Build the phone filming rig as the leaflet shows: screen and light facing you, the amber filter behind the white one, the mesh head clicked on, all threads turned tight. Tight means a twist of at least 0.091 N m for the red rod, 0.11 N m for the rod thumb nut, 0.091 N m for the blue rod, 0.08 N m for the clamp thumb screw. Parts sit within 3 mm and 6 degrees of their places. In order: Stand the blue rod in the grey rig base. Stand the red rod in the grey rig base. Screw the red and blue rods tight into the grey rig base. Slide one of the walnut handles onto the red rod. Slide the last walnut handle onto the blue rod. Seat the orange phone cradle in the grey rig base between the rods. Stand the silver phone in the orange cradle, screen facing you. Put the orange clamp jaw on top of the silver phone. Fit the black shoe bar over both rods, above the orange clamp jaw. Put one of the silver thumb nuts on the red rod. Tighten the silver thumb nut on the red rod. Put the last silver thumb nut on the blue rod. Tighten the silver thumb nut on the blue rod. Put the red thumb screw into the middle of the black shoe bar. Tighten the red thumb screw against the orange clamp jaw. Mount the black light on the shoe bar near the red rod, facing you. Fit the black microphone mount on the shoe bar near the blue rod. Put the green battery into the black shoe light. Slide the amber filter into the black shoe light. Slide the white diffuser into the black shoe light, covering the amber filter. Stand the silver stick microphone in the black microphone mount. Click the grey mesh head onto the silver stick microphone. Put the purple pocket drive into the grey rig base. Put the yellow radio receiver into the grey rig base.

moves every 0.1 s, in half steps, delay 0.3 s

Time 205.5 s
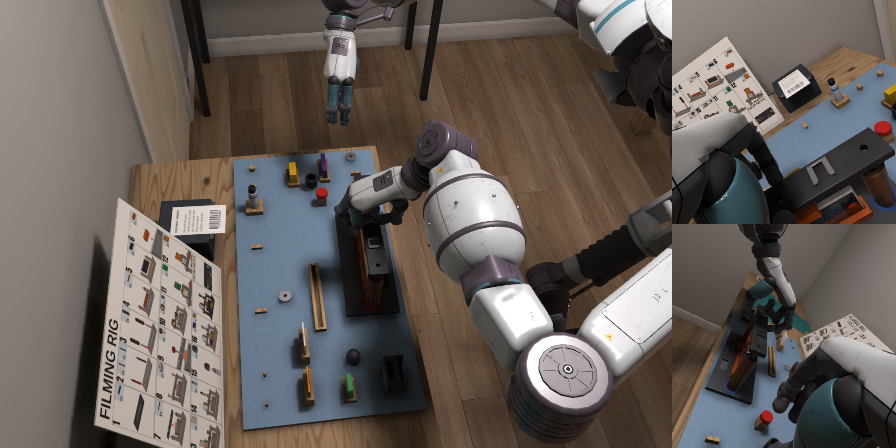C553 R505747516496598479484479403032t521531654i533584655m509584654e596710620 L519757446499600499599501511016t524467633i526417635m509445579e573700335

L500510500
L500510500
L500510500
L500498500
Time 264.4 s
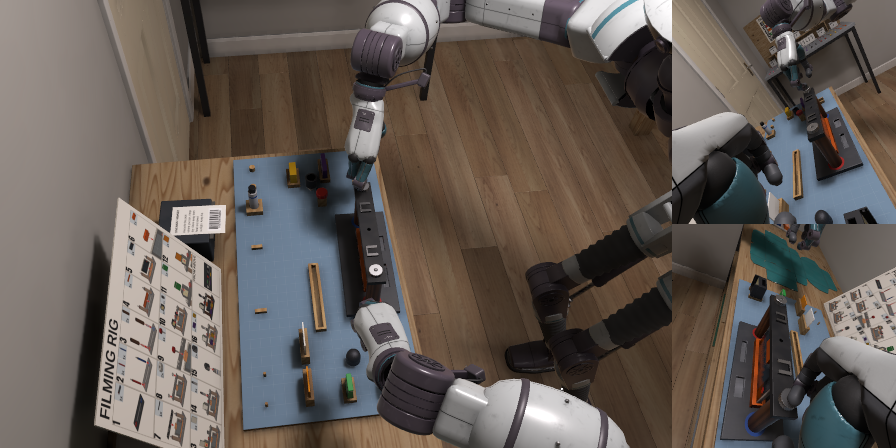C553 R519757480503599510469511405020t524531633i525589636m508554592e571727598 L517746372493598519533520408018t524469633i526415635m509446593e631700296

R488508488502490500500
R489508496502494500500i499503502
R487508498502496500500i499504502
R486508498502494500500i499505502
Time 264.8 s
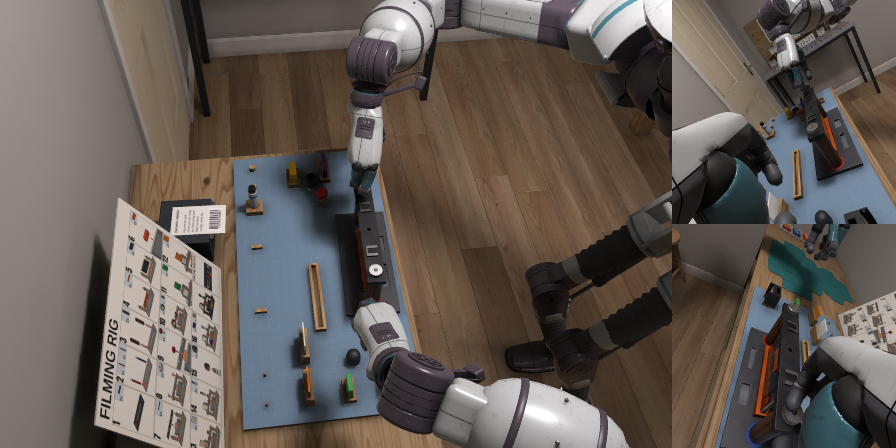C553 R518757475502599511480511403017t524531633i526582634m508554592e567729594 L517746373493598519533520408018t524469633i526415635m509446593e630700296

R484508501502494500500
R479510508502490498500i499505502
R476510516502486500500
R484510525502482500500i499504503
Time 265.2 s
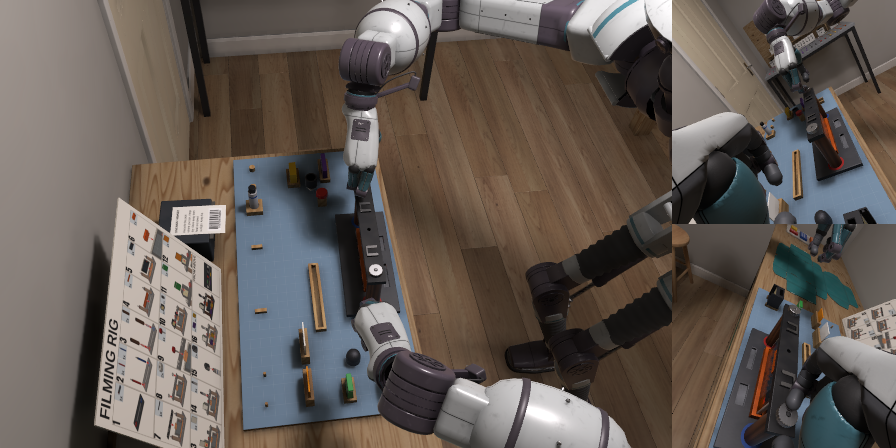C553 R516757475502599511484511402017t524531633i526584634m508554592e566729591 L517746372493598519533520408018t524469633i526415635m509446593e631700296

R495508531502482500500
R509508527502482500500
R517510517502482500500i500499502
R520510500502482500500
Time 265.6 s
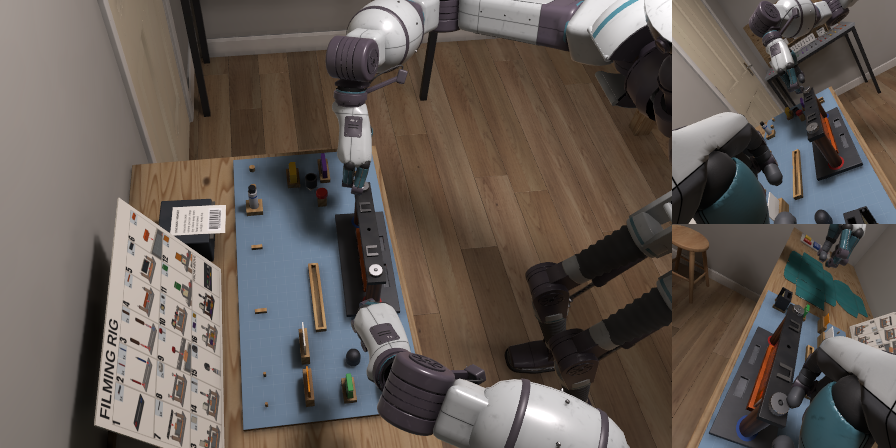C553 R513757477501599511495511401020t524531633i525588635m508554592e565729591 L517746372493598519533520408018t524469633i526415635m509446593e631700296

R494500499500504500500i500496501
R486500500i500497500
hold
Ri500499498
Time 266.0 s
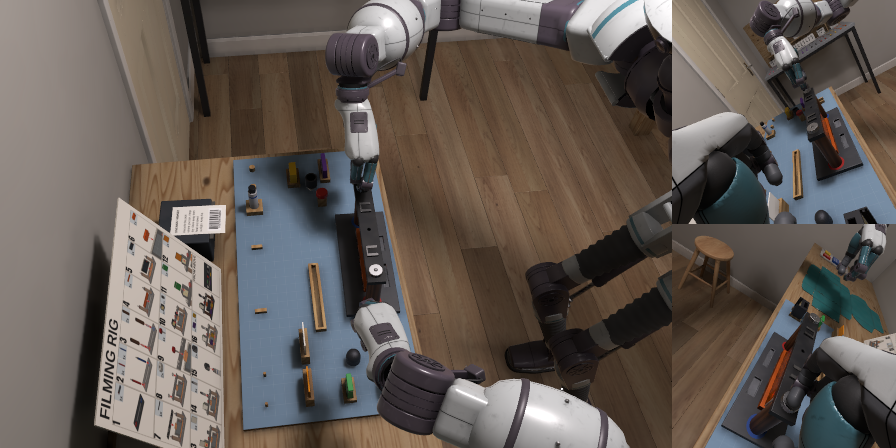C553 R516757479499599510506510401019t524531633i525587636m508554592e566729592 L517746372493598519533520408018t524469633i526415635m509446593e631700296

hold
R500498500i500500499
R500492500
R500486500
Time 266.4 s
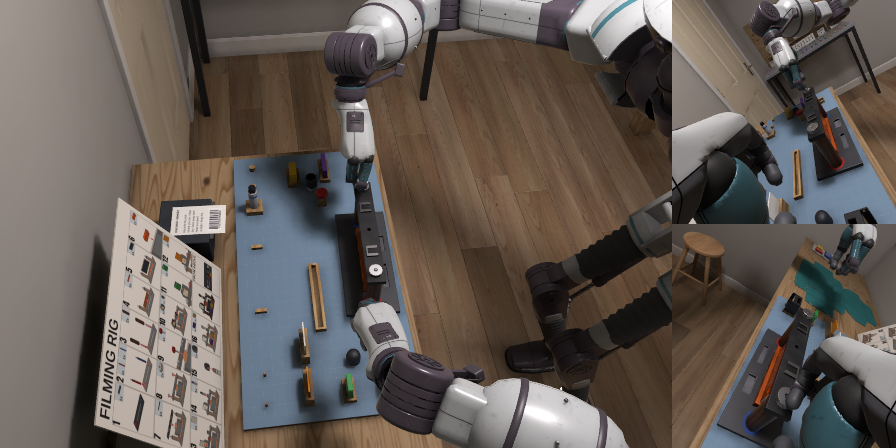C553 R514757480500599510501510401018t524531633i525585635m508554592e566729592 L517746373493598519533520408018t524469633i526415635m509446593e631700296

hold
hold
hold
hold
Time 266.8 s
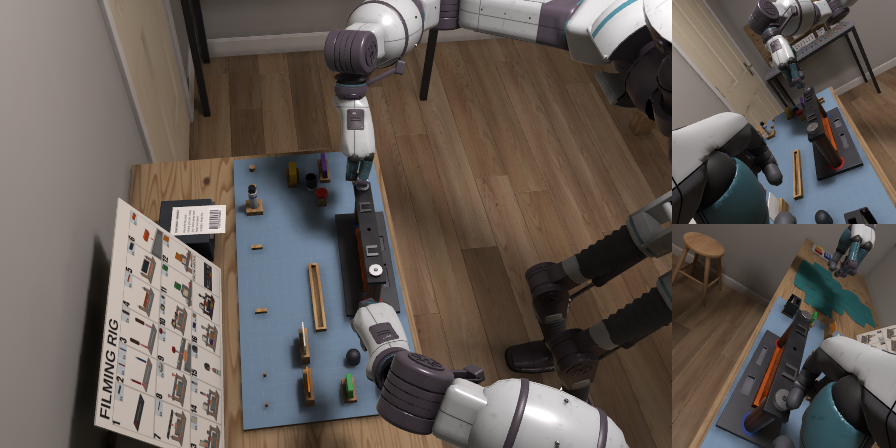C553 R514755480499599510501510401018t524531633i525585635m508554592e566728592 L517746373493598519533520408018t524469633i526415635m509446593e631700296

R500500500
hold
R502500487502500500500
R505504473
R505508473502498500500
R502512487
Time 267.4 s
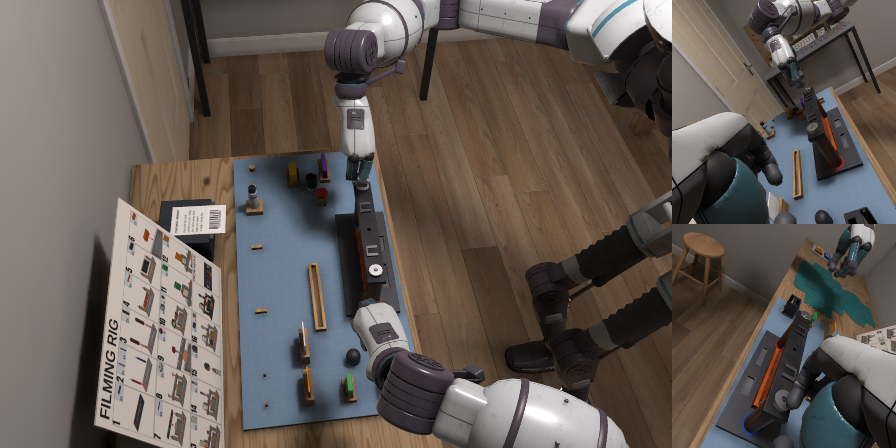C553 R514755480499599511501511401018t524531633i525585635m508554592e566728592 L517746373493598519533520408018t524469633i526415635m509446593e631700296

R502510498
hold
hold
hold
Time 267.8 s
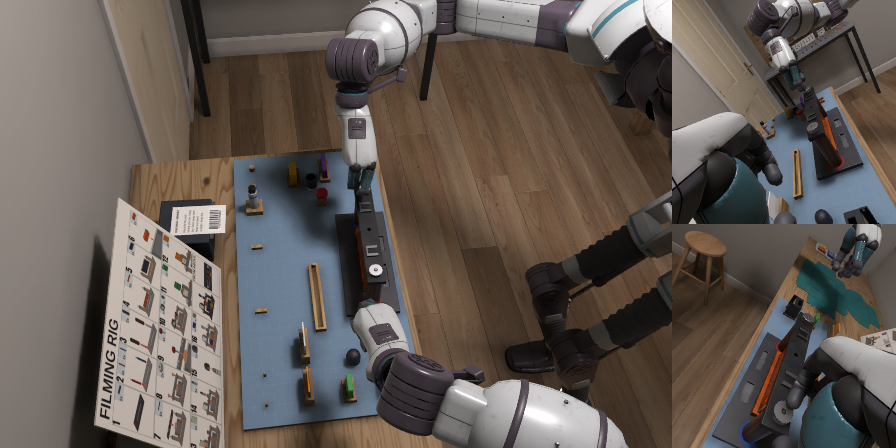C553 R515756475500599512502512401018t524531633i525585635m508554592e563729589 L517746372493598519533520408018t524469633i526415635m509446593e631700296

hold
R490502502500496500500
R481504507500488500500
R480506514500482500500
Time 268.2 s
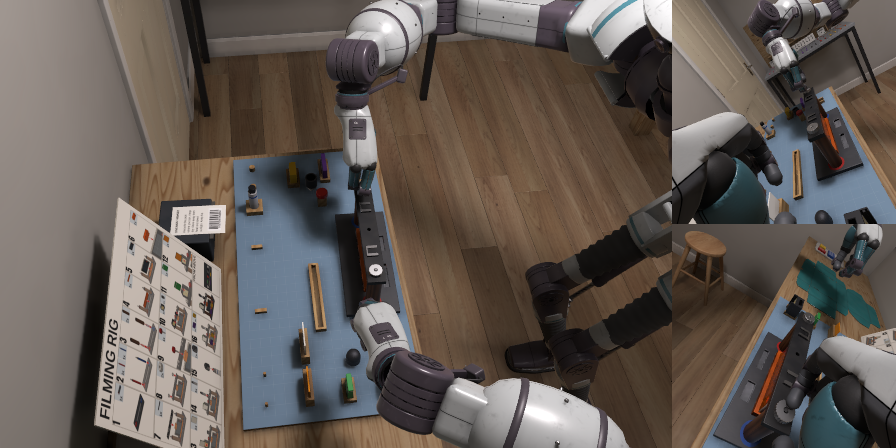C553 R515757475500599512502512401018t524531633i525585635m508554592e564730589 L517746373493598519533520408018t524469633i526415635m509446593e631700296

R487506521500480500500
R498506525502480500500
R510506523502480500500
R518506509502482500500i500500501
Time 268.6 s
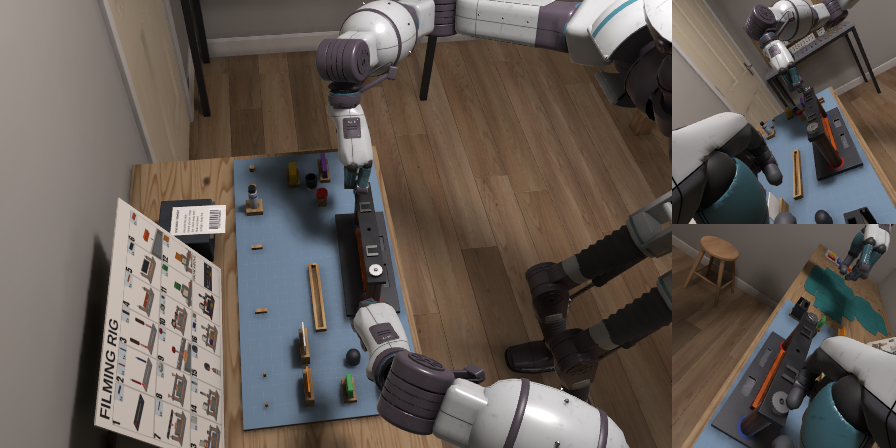C553 R512757477498599511511511401018t524531633i525586635m508554592e563730588 L517746372493598519533520408018t524469633i526415635m509446593e631700296

R524506496502482500500
R517508481502480500500
R507510472502480500500
R497510474502484500500
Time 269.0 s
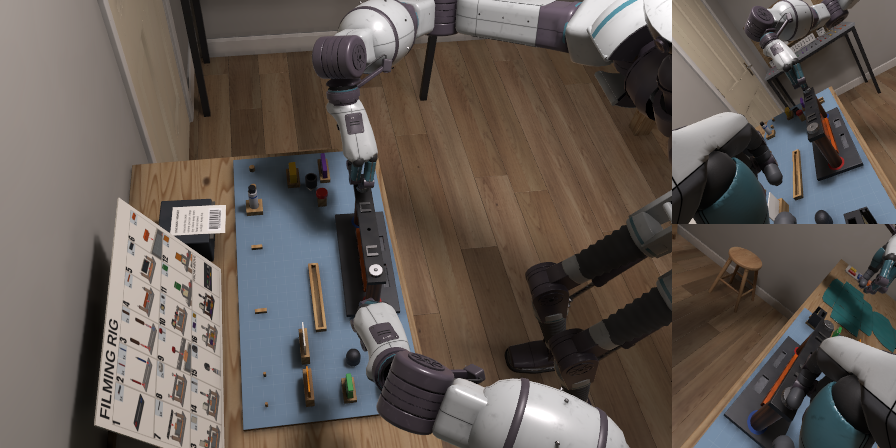C553 R514757480497599511525511404018t524531633i525585634m508554592e563730588 L517746373493598519533520408018t524469633i526415635m509446593e631700296

R493508483502488500500i499504503
R490508492502492500500i499505503
R489508494502494500500i499505503
R487508494502494502500i499506503
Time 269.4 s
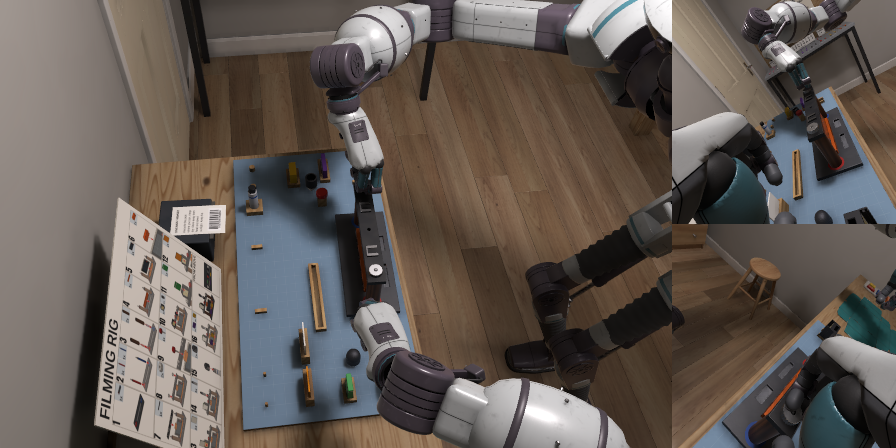C553 R515758475496599510537511408017t524531633i526582633m508554592e560731584 L517746372493598519533520408018t524469633i526415635m509446593e631700296

R487508494502494502500
R482508499502490502500i498505503
R475508506502486502500i498505503
R476508514502482502500
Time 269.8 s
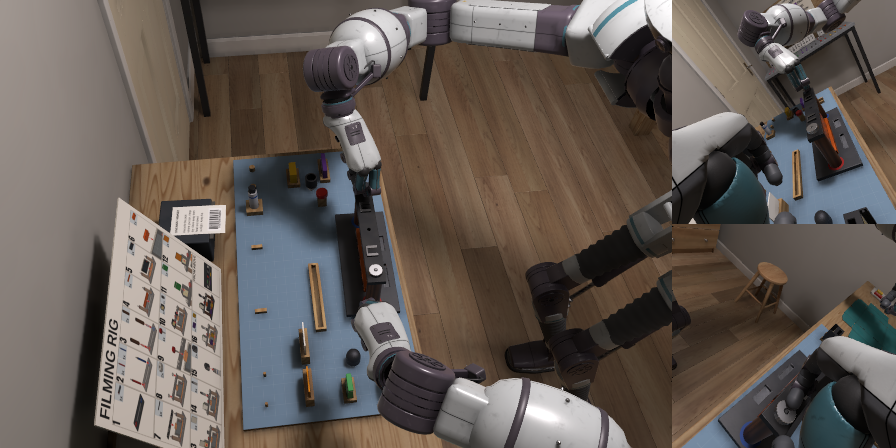C553 R513757474495599510542511410018t524531633i526585634m508554592e558731580 L517746373493598519533520408018t524469633i526415635m509446593e631700296

R484508523502482500500
R498508525502482500500
R510510523502482502500i500498502
R520510511502480502500
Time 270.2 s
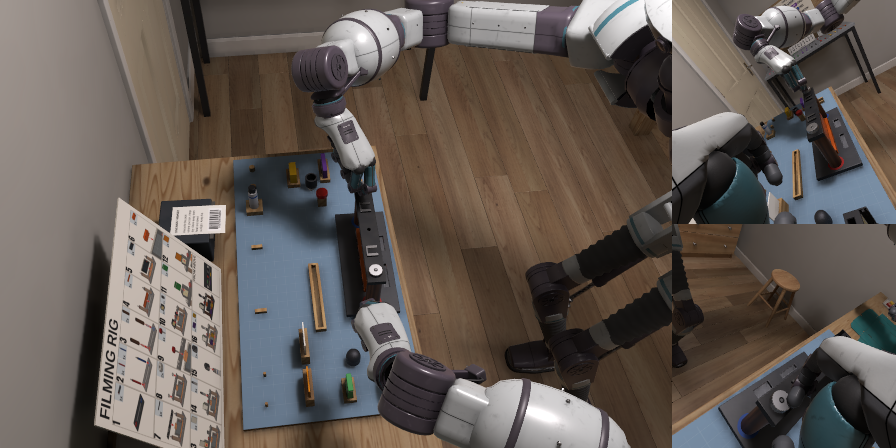C553 R509757475494599509552511415020t524531633i525589636m508554592e556731577 L517746372493598519533520408018t524469633i526415635m509446593e631700296

R524510498502480502500i500496501
R516510489502484502500i500498501
R508508486502490500500
R502508487502492500500
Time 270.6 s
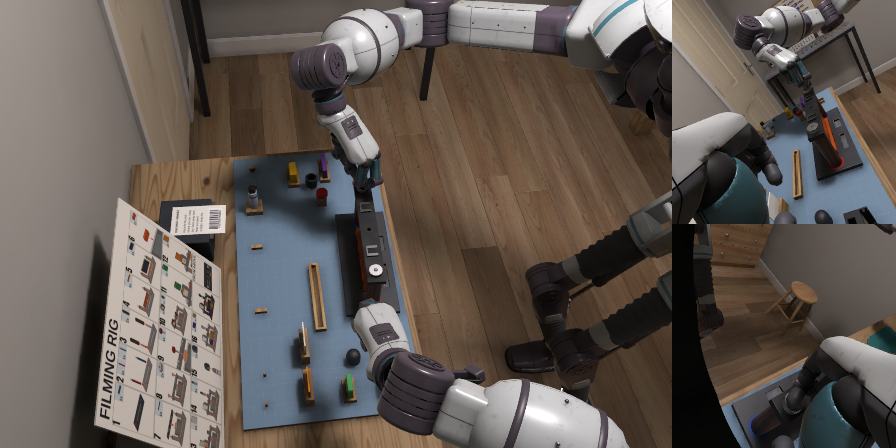C553 R512757478493599508563511423019t524531633i525587636m508554592e556731578 L517746372493598519533520408018t524469633i526415635m509446593e631700296

R500508488502492500500i499503501
R500508488502494502500i499504501
R498508486502494502500i499505501
R489508484502490500500i499506502
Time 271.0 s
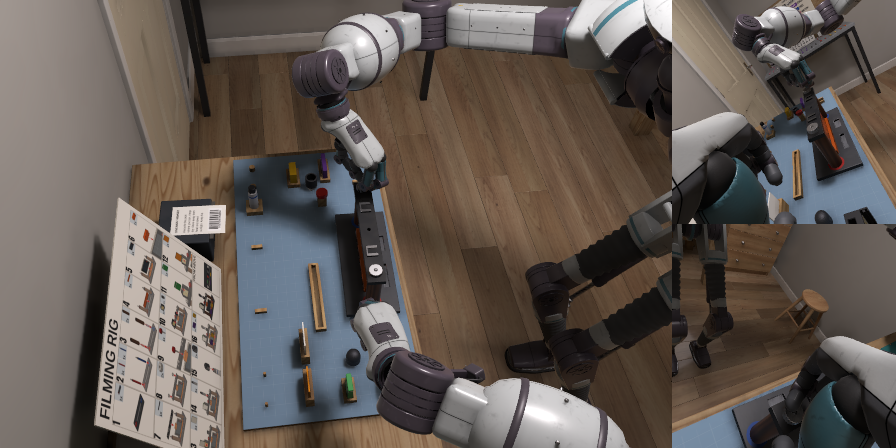C553 R513757475492599508569511428017t524531633i526583635m508554592e555732575 L517746373493598519533520408018t524469633i526415635m509446593e630700296

R478508481500486500500
R472508489500482502500
R468508502502482502500i499503502
R474508513502482502500
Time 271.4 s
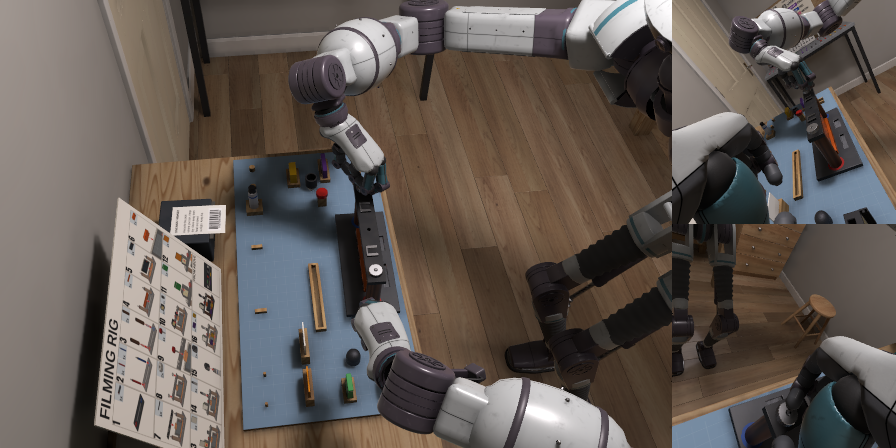C553 R512757473492599508574511433018t524531633i526585635m508554592e553732572 L517746373493598519533520408018t524469633i526415635m509446593e631700296

R486506523500482502500i499501502
R500506524500480502500i499499502
R514508520502480502500i500498501
R515510514502486502500i500496500
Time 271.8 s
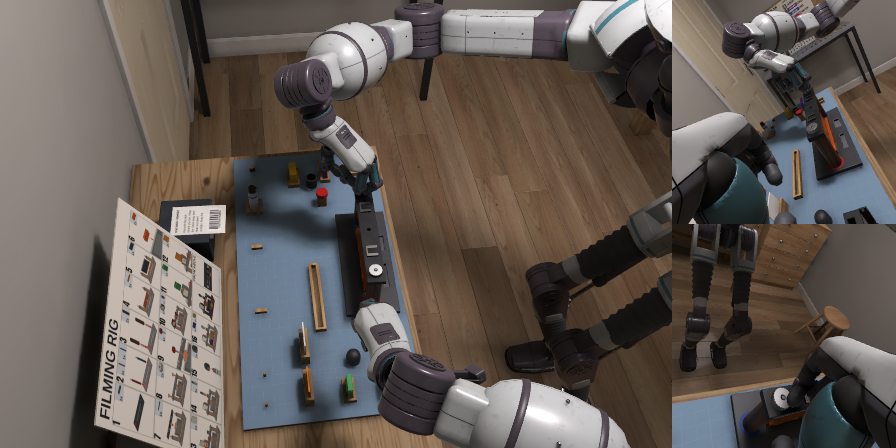C553 R508757473491599506582511444020t524531633i525590635m508554592e549731566 L517746372493598519533520408018t524469633i526415635m509446593e631700296

hold
Ri500499501
hold
R500506502t500499500i499501500
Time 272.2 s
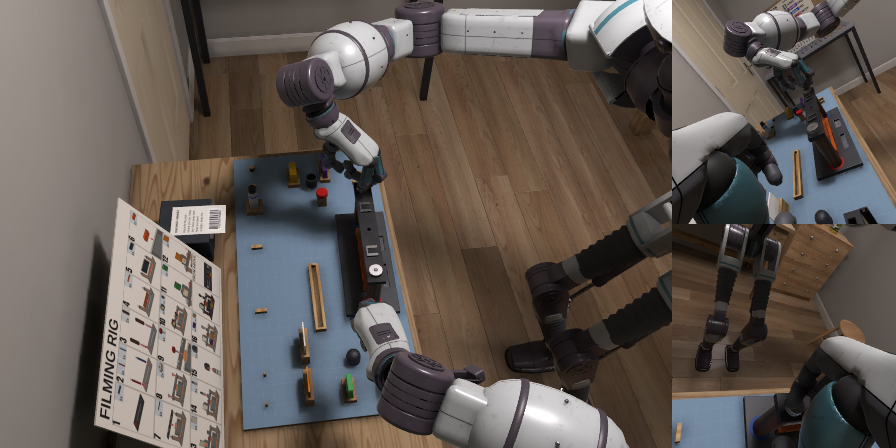C553 R510757476490599505588511453019t524531633i525586636m508554592e550730568 L517746372493598519533520408018t524469633i526415635m509446593e631700296

R512502490499500494500e499486504
R530498474494500487500e495470507
R531504470491500485500e495468509
R525520479494500489500i500501500e499488506
R512522490
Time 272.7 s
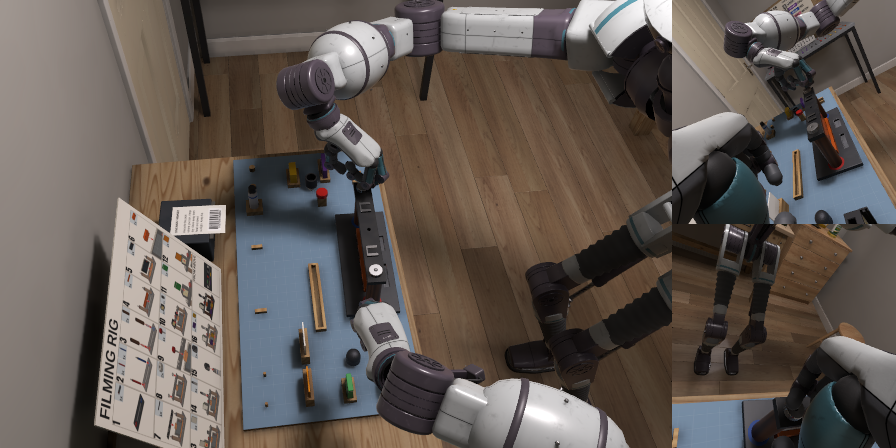C553 R512757474493600504588508454019t524530633i525586635m508554592e550730568 L517746373493598519533520408018t524469633i526415635m509446593e631700296

R506512497497500496500
hold
Ri500499499
Rt500504501i501495500
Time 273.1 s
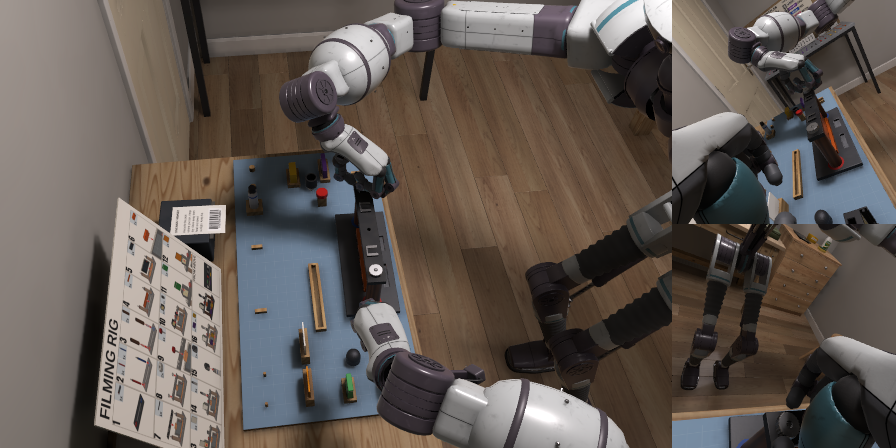C553 R516760470500600501589501454020t524530633i525587636m508554592e549726569 L517746372493598519533520408018t524469633i526415635m509446593e631700296

hold
Rt500504500i501495500
Ri500495500
Ri500495500
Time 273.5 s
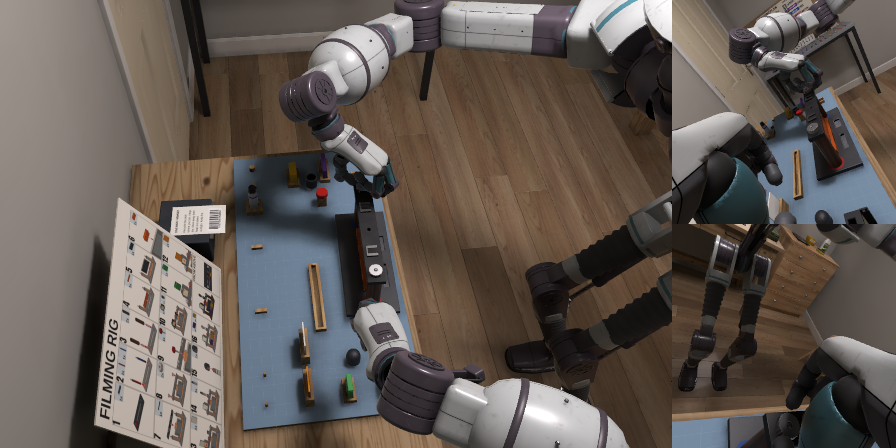C553 R516760470500600500589500453017t524532633i526584635m508554592e550727569 L517746372493598519533520408018t524469633i526415635m509446593e631700296

Rt500497500i500495500
Ri501495500
Rt500501499i500498499
Rt501506498i501496497m500500497
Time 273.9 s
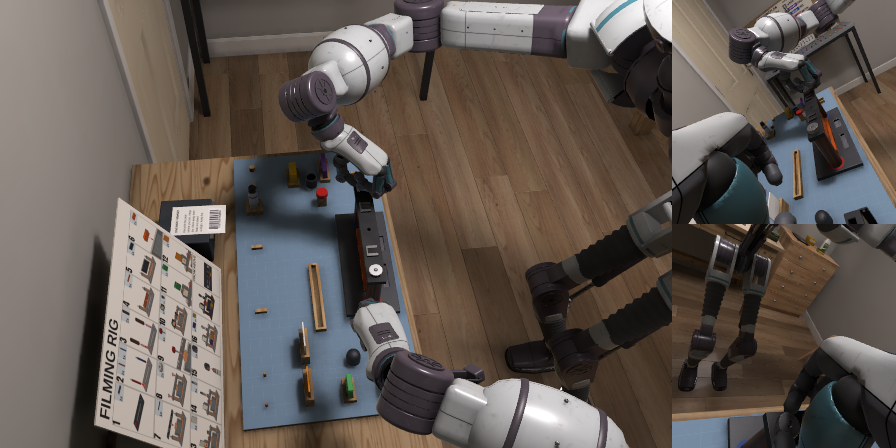C553 R516760470500600500589499453012t524534633i526578636m509554592e550727569 L517746373493598519533520408018t524469633i526415635m509446593e631700296

R498500500t501510497i502493496m500499496
Ri501493497
Rt500503499i501496498m500500496
Ri500496498m500500496
Rm500500496
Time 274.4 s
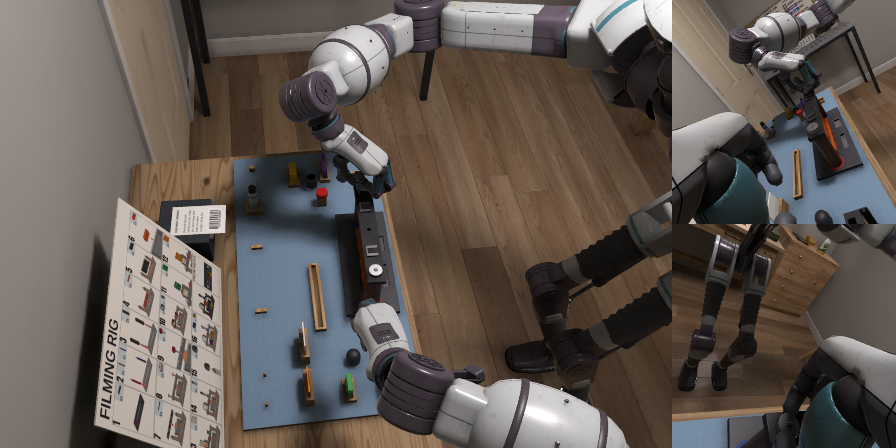C553 R516760470500600500589500453009t525536632i527576635m509554590e549727569 L517746372493598519533520408018t524469633i526415635m509446593e631700296

Rm500500496
hold
Rm500500496
R500500500500520500500
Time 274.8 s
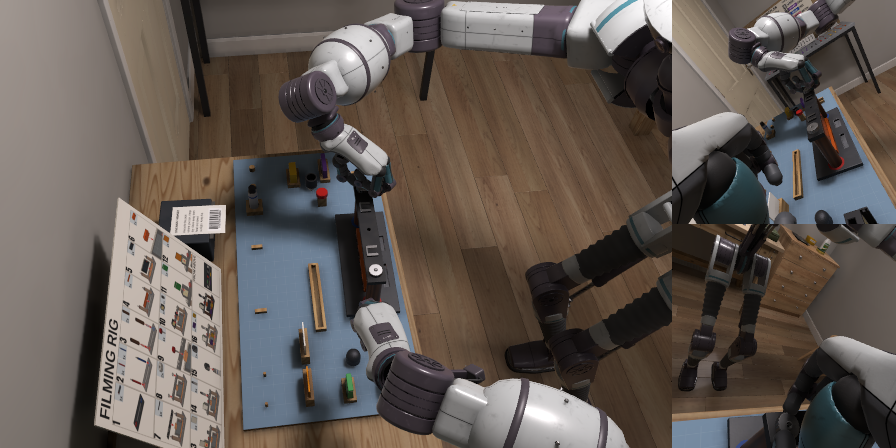C553 R516760470500600500589500453009t525536633i526577635m509554585e549727569 L517746373493598519533520408018t524469633i526415635m509446593e631700296

R498500500500546500500m500501497
R498500500500564500500e532500555
R498500502500568500500i501495498m500502499
R498500502498570500500t500504498i501494497
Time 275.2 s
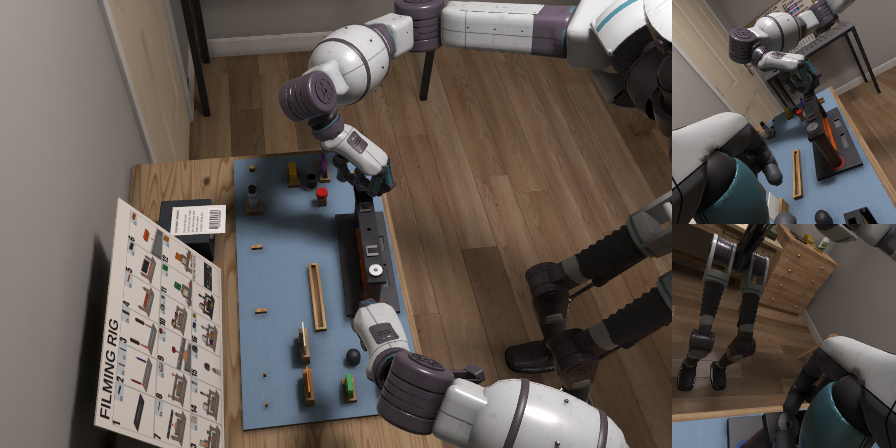C553 R516760470500600500586500449009t525536633i526577635m509554581e550727570 L517746372493598519533520408018t524469633i526415635m509446593e631700296

R498502502498570500500t500505498i501492496
R498500502498568502500t500507498
R498500502498568502500t500508497i502490495e540488556
R498500502498570500500
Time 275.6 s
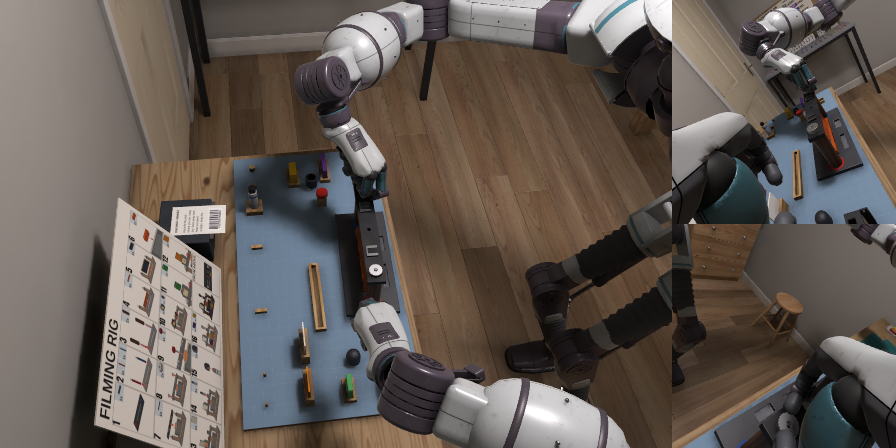C553 R516760470500600501553501415009t525536632i526577635m509556579e557727581 L517746373493598519533520408018t524469633i526415635m509446593e631700296

R498500502498570500500
R499500504498568500500t501511496i502487495
R499500504498568502500
R499500504498570502500
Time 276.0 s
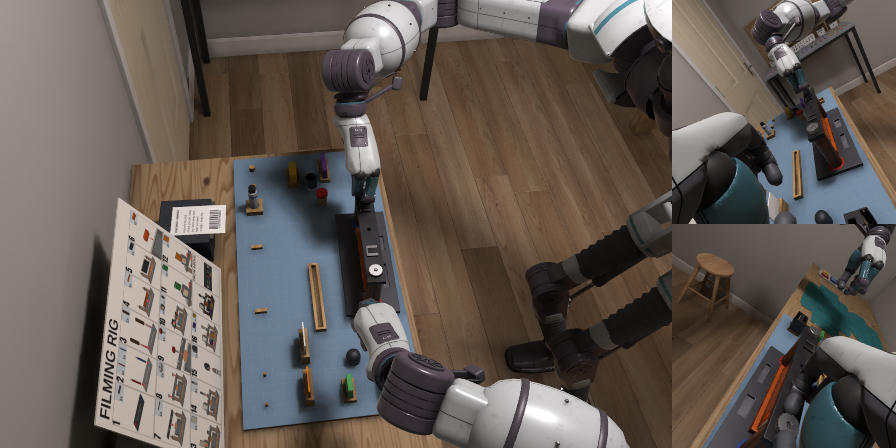C553 R516760470500600501505501400009t524537633i527577635m509556579e565725592 L517746372493598519533521408018t524469633i526415635m509446593e631700296

R501502504498570502500e513494516
R501502504500568502500
R501502504500568502500
R501502504500570500500
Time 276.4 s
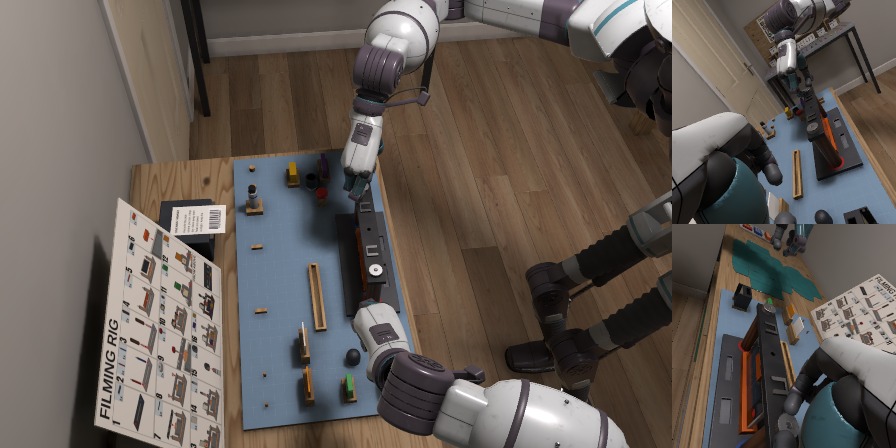C553 R516760471500600501456501410009t524537633i526576636m509556579e570724598 L517746372493598519533521408018t524469633i526415635m509446593e631700296

R501502504502570500500
R503502504502568502500e469512461
R503502504502568502500
R503502504502570500500
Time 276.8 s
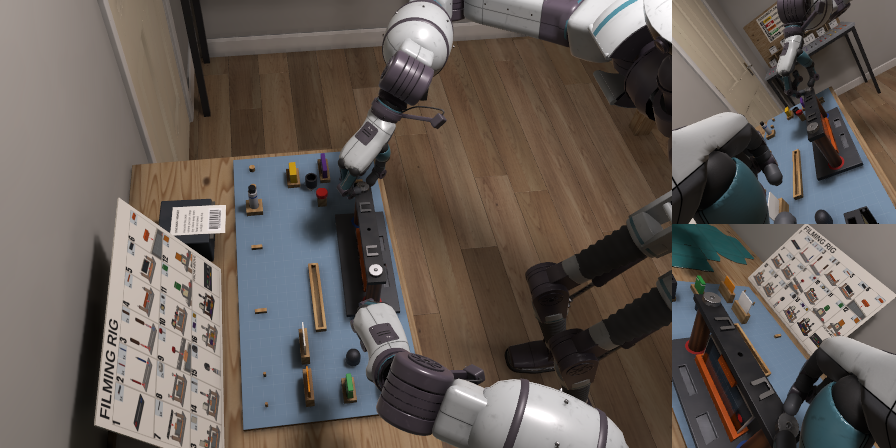C553 R516760471500600500418500442009t524537633i526576636m509556579e569725596 L517746372493598519533520408018t524469633i526415635m509446593e631700296

R503502504502570500500
R505502503504568499500e454506433
R504502501504568499500e448474436
R504502501504550501500e459464454
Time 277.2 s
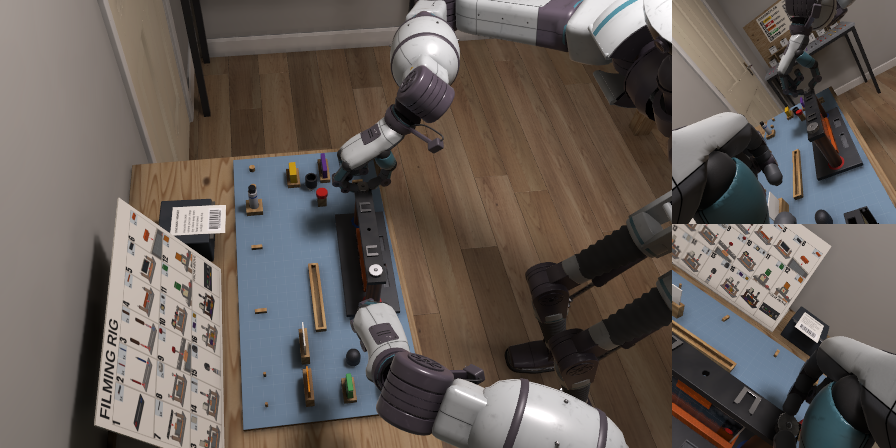C553 R516760471500600499401500489009t524537633i526576636m509556579e562729587 L517746372493598519533520408018t524469633i526415635m509446593e631700296

hold
hold
R503502504502500498500
hold
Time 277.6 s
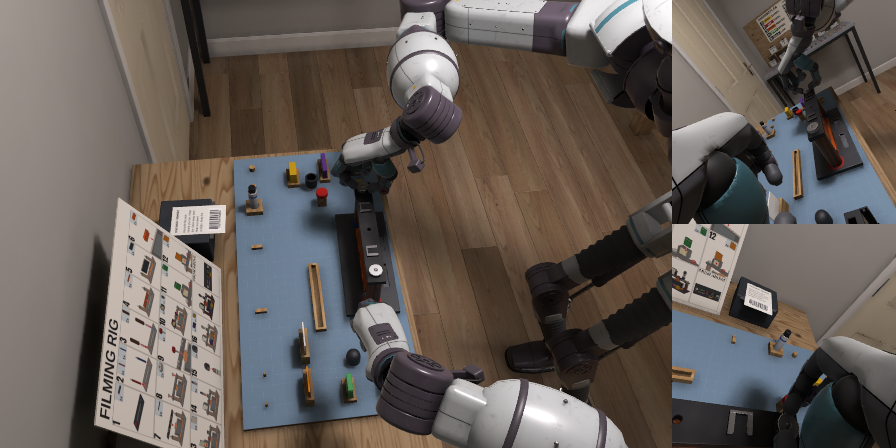C553 R516760471500600499406500534009t524537633i526576636m509556579e553726576 L517746372493598519533520408018t524469633i526415635m509446593e630700296

R500500500500500500500
hold
hold
hold
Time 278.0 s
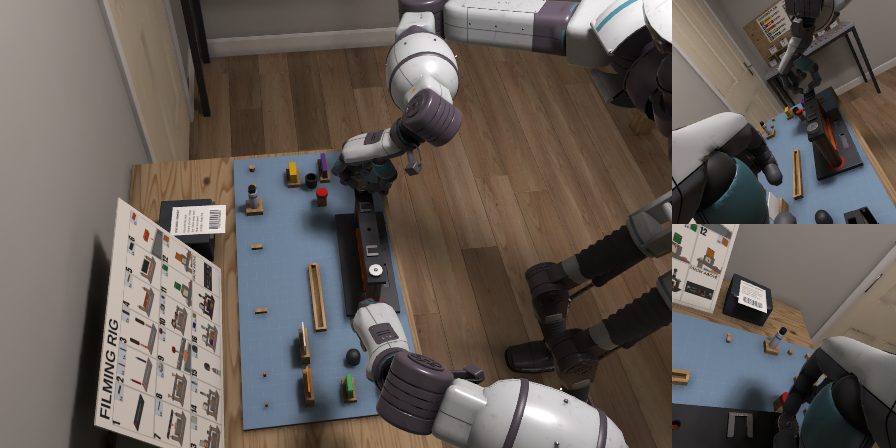C553 R516760471500600500406500535009t524537633i526576636m509556579e552725575 L517746372493598519533520408018t524469633i526415635m509446593e631700296

hold
Rt501506498i501494497
Rt501500500i500499500
Rt500499500i500501500
Rt500499500
Rt500499500i500501500
Rt500498500i500501500
Rt500494500i499505499m500500501
Rt500491502i499511499m500499506
Rt500495500i499509499m500498509
Rt500500499i499504500m500498509
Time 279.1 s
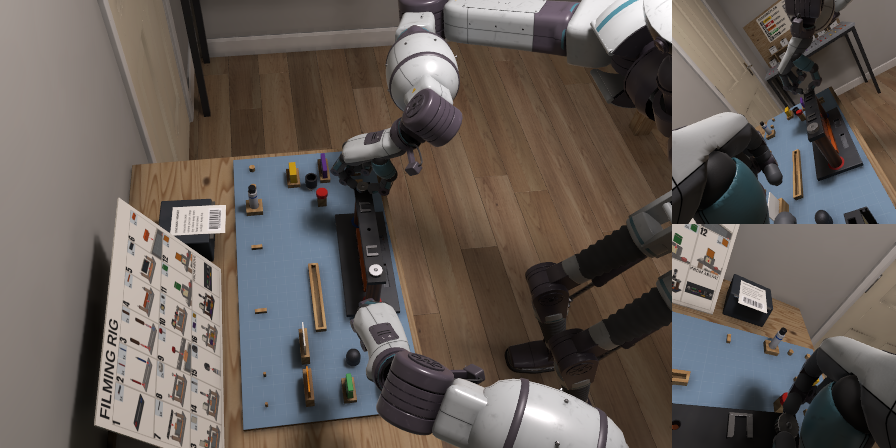C553 R516760471500600500406500535012t524535633i526578636m509556579e552725575 L517746372493598519533520408018t524469633i526415635m509446593e631700296

Rt500502499m500500507
Ri500499500m500500505
R502500500502486500500e503478516
R502502500502460500500
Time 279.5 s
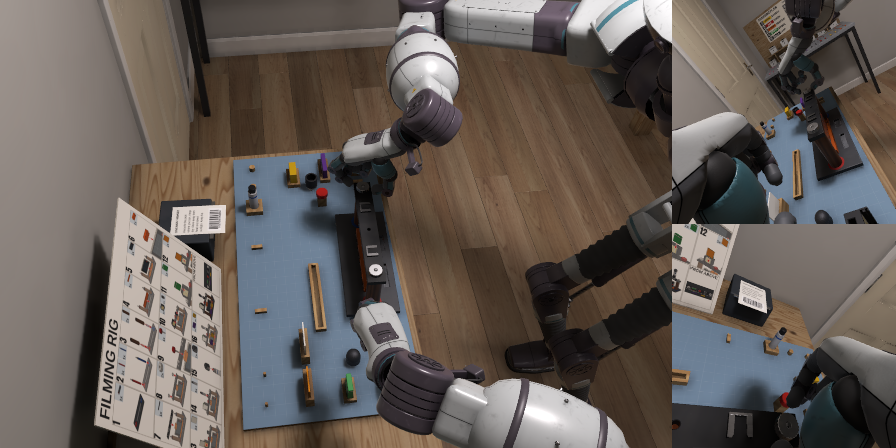C553 R516760471500600500406500535023t524528634i525588635m509554588e552726575 L517746372493598519533520408018t524469633i526415635m509446593e631700296

R502500502500432500500e541472572
R503500504498412498500
R501498504498404498500e562476589
R500500502498404498500
